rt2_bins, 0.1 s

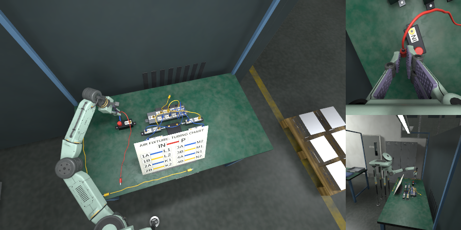R 848 -100 157, 1 -31 -95, -93 34 -12, 12. Base. Camera 294 -223 1189, 39 -19 -90, -28 -96 8

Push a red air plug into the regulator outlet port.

0 124 124 125 117 132 137 255 128 128 128
